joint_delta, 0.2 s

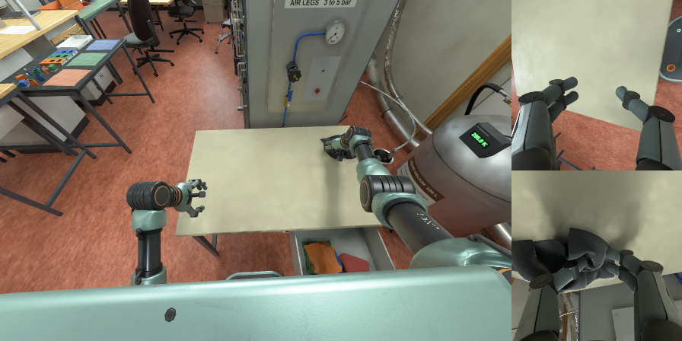R joints 46 18 32 20 -50 -95, 718 -433 805, 49 -4 -87, 21 97 8, 27, tips 0 -23 145, 12 21 146, -12 22 147. L joints -10 2 132 16 -97 3, 423 182 903, 39 -25 -88, -91 0 -41, 55, tips 0 37 145, 12 -35 147, -12 -35 146. Torso joints 741. Base. Head -3 55. Camera 126 -4 1492, 57 -3 -82, -5 -100 0

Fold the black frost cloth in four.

R502498489499509498501t500500500i500501500m500500500 L500500500500500500501t500500500i500500500m500500500 B500500500 E499500
